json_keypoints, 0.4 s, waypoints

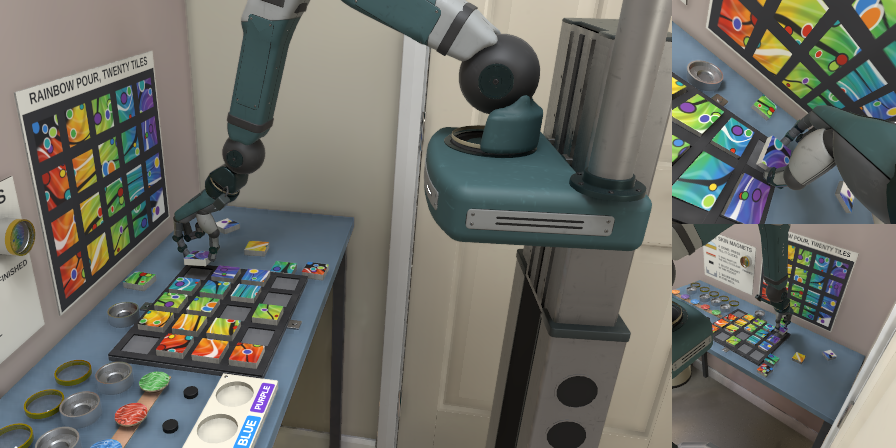R 573 -110 56, -6 1 -100, 97 -23 -6, 25, tips 15 19 124, 15 75 125, 7 45 63. Base. Camera 227 899 593, 7 -91 -41, -100 -9 2
{"arm": {"points": [580.3, -110.5, 175.3, 551.0, -104.5, 56.9, 595.3, -114.8, 54.2], "thumb": [15.3, 19.3, 124.2], "index": [15.0, 74.9, 125.2], "middle": [6.5, 44.7, 62.8]}, "base": [0.0, 0.0, 0.000]}

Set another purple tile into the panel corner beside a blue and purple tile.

{"arm": {"points": [585.2, -106.3, 165.1, 564.4, -102.1, 46.0, 593.7, -108.8, 44.5], "thumb": [14.3, 29.3, 122.2], "index": [16.2, 64.3, 123.4], "middle": [6.5, 44.7, 62.7]}, "base": [0.2, 0.0, 0.000]}
